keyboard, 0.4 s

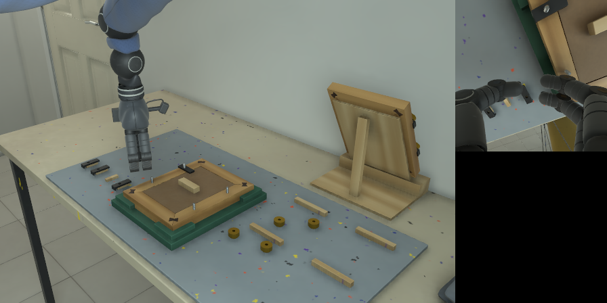R -229 538 1028, 1 100 0, 25 0 -97, 25, tips 0 -24 159, 15 23 160, -15 24 161. Base. Camera 614, -1 44 90, 100 1 0

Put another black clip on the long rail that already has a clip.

> a41 f29 s3 q24
